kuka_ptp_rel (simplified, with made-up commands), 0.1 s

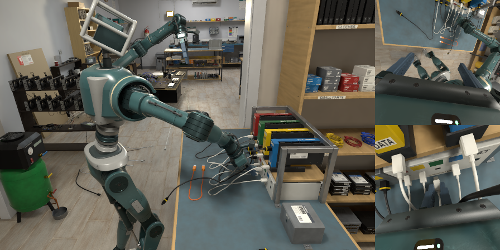R joints 71 76 -105 102 30 -51 94, 472 -485 874, 51 -35 -78, -57 -82 0, 15. L joints 115 19 -75 70 -55 99 -153, 453 10 1330, -9 -43 -90, -59 -71 40, 110. Torso joints 461. Base. Camera -287 -1109 1514, 51 77 -39, 83 -56 -3

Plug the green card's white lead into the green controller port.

R: PTP_REL {A1 0.20, A2 0.00, A3 0.11, A4 -0.46, A5 0.94, A6 0.14, A7 -0.68}
R: GRIP(0.0)
